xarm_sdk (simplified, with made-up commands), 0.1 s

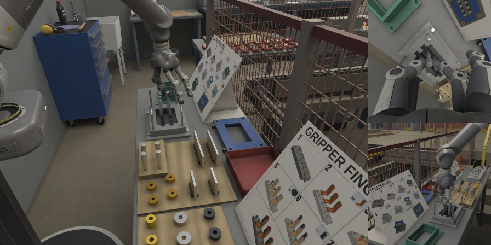R 604 185 988, 3 -5 -100, 54 -84 5, 10, tips 0 -18 175, 30 95 176, 0 15 178, -30 94 176. Base. Camera 340 -745 1427, 29 80 -53, 93 -36 -4
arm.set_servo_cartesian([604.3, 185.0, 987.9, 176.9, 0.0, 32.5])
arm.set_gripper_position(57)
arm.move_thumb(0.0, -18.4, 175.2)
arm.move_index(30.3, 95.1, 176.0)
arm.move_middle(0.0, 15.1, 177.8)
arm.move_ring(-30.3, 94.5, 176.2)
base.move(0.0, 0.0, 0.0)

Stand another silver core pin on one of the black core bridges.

arm.set_servo_cartesian([604.3, 185.1, 980.7, 176.9, 0.0, 32.5])
arm.set_gripper_position(0)
arm.move_thumb(0.0, -6.8, 170.5)
arm.move_index(30.3, 95.5, 175.9)
arm.move_middle(0.0, -3.4, 169.7)
arm.move_ring(-30.3, 94.7, 176.3)
base.move(0.1, 0.0, 0.0)
